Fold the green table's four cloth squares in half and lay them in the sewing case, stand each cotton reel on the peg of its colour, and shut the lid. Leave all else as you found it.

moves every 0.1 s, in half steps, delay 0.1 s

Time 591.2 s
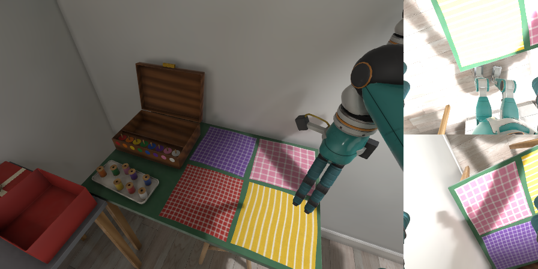C543 R629589384500600500431500428126t500425646i512574647m488574647e649565320 L562593313501600500569499573126t500575645i512426647m488426647e573560243

hold
L497496497501498503500
L495490491505496510500
L491480486508492518500
L485472479512490524500e499500465
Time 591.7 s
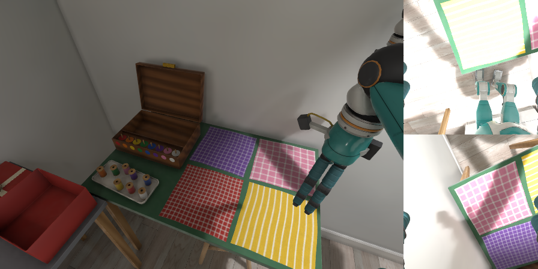C543 R629589384500600500431500428126t500425646i512574647m488574647e649565320 L561591311496600503567501574126t500575645i512426647m488426647e573559242

L482470476513488527500e493508463
L480468475512488529500e492510465
L482468476512488530500e495508470
L483470476512488529500e494510472
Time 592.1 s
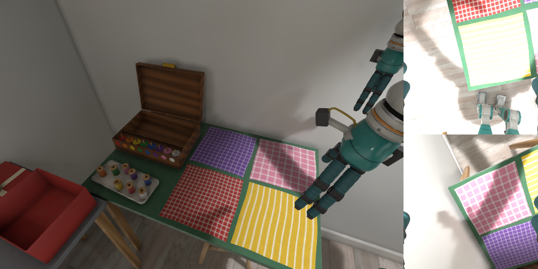C543 R629589384500600500431500428126t500425646i512574647m488574647e649565320 L556583306472595512559507581126t500575645i512426647m488426647e572561233

L483470476512488529500e493512474
L482470476512488529500e494512476
L479470477512488529500e496510477
L481470477512486529500e498508478
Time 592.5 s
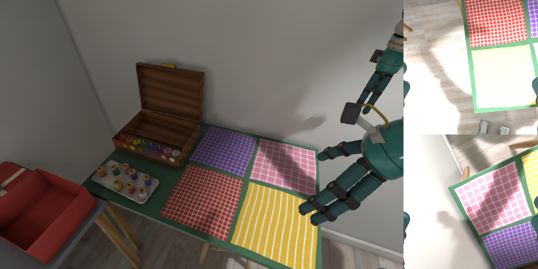C543 R629589384500600500431500428126t500425646i512574647m488574647e649565320 L551577301452586517549511586126t500575645i512426647m488426647e571563227

L482470476512486529500e495510479
L482470476512488529500e497510480
L481470477512488529500e500508478
L483470478512488530500e499508480
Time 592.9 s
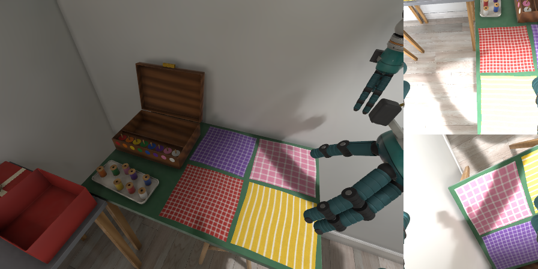C543 R629589384500600500431500428126t500425646i512574647m488574647e649565320 L547571297435574519540511591126t500575645i512426647m488426647e570565224

L481470477512488530500e495512485
L481472477512488529500e493514484
L481472477512488529500
L481470477512488529500
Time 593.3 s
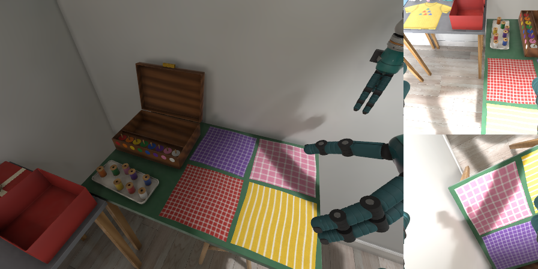C543 R629589384500600500431500428126t500425646i512574647m488574647e649565320 L543564292419556519529510595126t500575645i512426647m488426647e570567220

L481470477512488529500e494516487
L481470477514488529500e493518491
L478472479512486529500
L479472477512488529500
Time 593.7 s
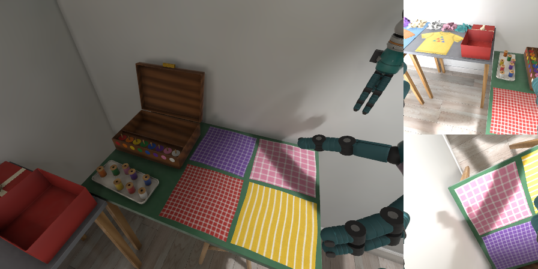C543 R629589384500600500431500428126t500425646i512574647m488574647e649565320 L538557287408535515518505598126t500575645i512426647m488426647e569570217

L484476481511490526500
L487482484510492519500
L492488493505494510500
hold
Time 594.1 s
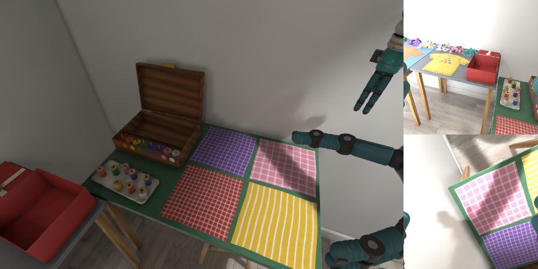C543 R629589384500600500431500428126t500425646i512574647m488574647e649565320 L534551283402519510511500599126t500575645i512426647m488426647e568572214

L500500500499500502500
hold
hold
hold
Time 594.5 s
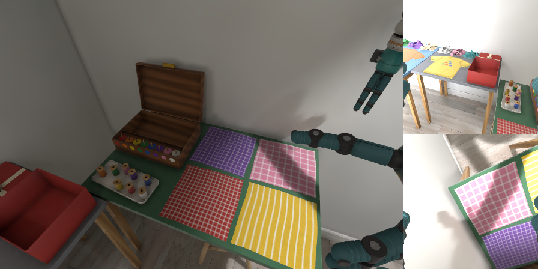C543 R629589384500600500431500428126t500425646i512574647m488574647e649565320 L534551283402517510510500599126t500575645i512426647m488426647e568572214

B500503500
B500506500
B500509500
B500511500
B500514500
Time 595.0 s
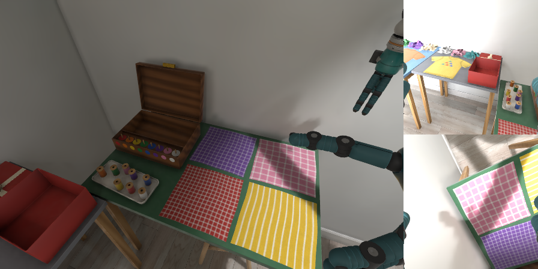C543 R628589382500600500431500428126t500425646i512574647m488574647e647565318 L532551281402517510510500599126t500575645i512426647m488426647e566572211

B500516500
B500519500
B500522500
B500524500
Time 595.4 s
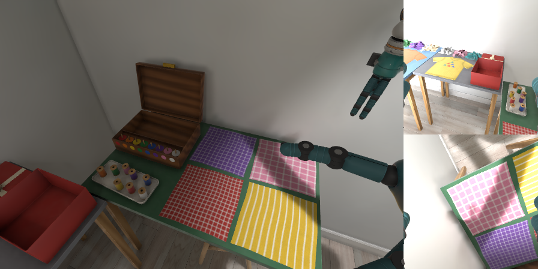C543 R623589377500600500431500428126t500425646i512574647m488574647e643565314 L528551276402517510510500599126t500575645i512426647m488426647e562572207

B500526500
B500528500
B500530500
B500531500
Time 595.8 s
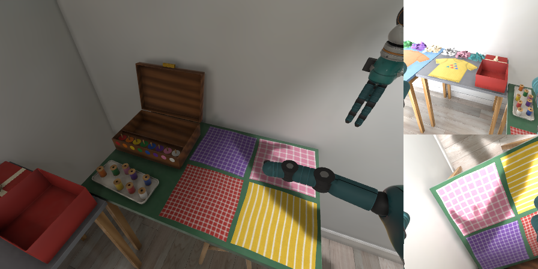C543 R616589369500600500431500428126t500425646i512574647m488574647e635565306 L520551268402517510510500599126t500575645i512426647m488426647e554572199

B500533500
B500535500
B500536499
B500537499
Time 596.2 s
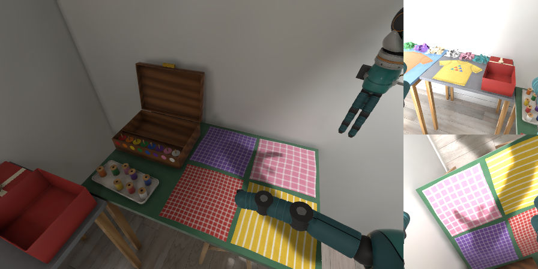C543 R604589358500600500431500428126t500425646i512574647m488574647e623565293 L509551256402517510510500599126t500575645i512426647m488426647e542572186

B500538500
B500539500
B500540500
B500540500
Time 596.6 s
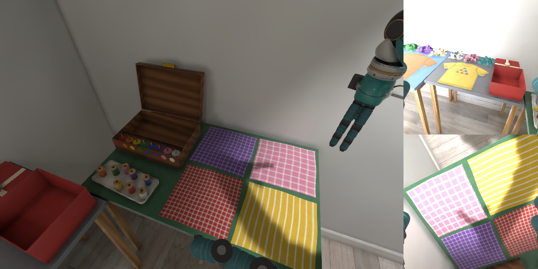C543 R593589346500600500431500428126t500425646i512574647m488574647e611565280 L498551245402517510510500599126t500575645i512426647m488426647e530572174

B500540500
B501540500
B501540500
B500539500
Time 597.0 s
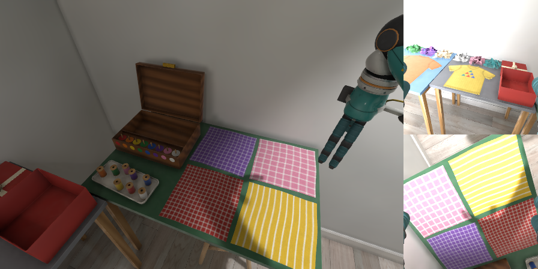C543 R582589335500600500431500428126t500425646i512574647m488574647e602565271 L487551234402517510510500599126t500575645i512426647m488426647e521572164

B500538500
B500538500
B500537500
B500536500
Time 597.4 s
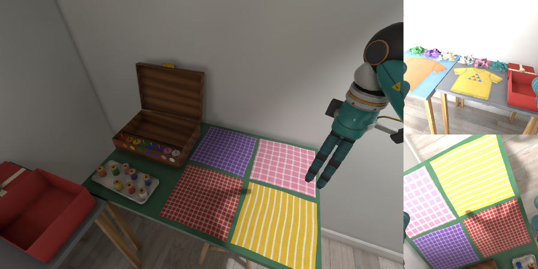C543 R571589323500600500431500428126t500425646i512574647m488574647e590565259 L475551221402517510510500599126t500575645i512426647m488426647e509572152

B500534500
B500533499
B500531499
B500529500
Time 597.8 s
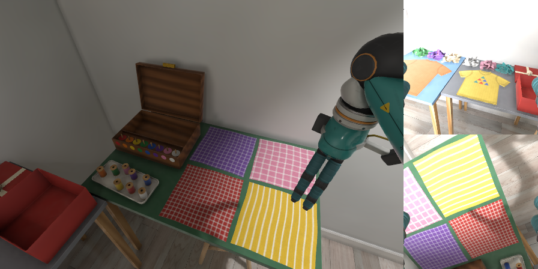C543 R560589312500600500431500428126t500425646i512574647m488574647e580565248 L465551211402517510510500599126t500575645i512426647m488426647e498572142

B500527500
B500525500
B500523500
B500521500
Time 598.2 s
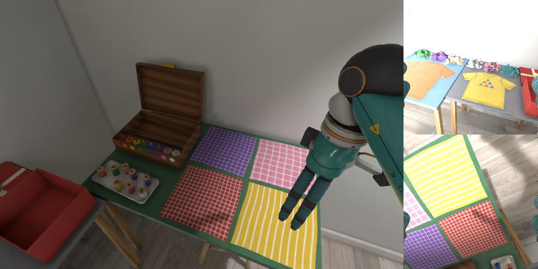C543 R552589303500600500431500428126t500425646i512574647m488574647e571565239 L456551202402517510510500599126t500575645i512426647m488426647e490572133

B500518500
B500516500
B500513500
B500510500
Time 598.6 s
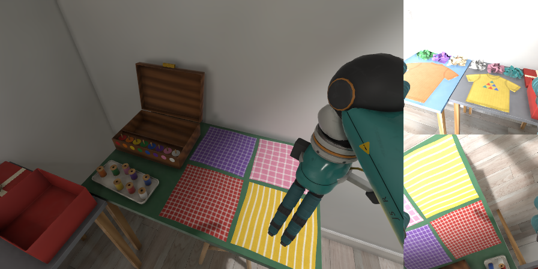C543 R546589297500600500431500428126t500425646i512574647m488574647e565565233 L450551196402517510510500599126t500575645i512426647m488426647e484572126

B500507500
B500505500
hold
B501502499
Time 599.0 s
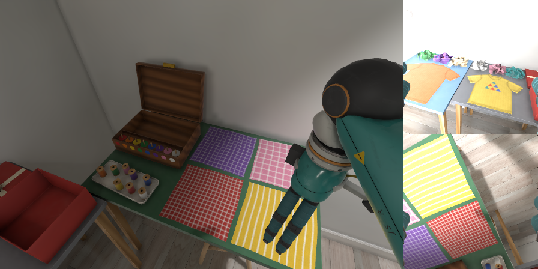C543 R544589295500600500431500428126t500425646i512574647m488574647e563565231 L448551194402517510510500599126t500575645i512426647m488426647e482572125

B503503496
B506506493
B509509490
B512511487
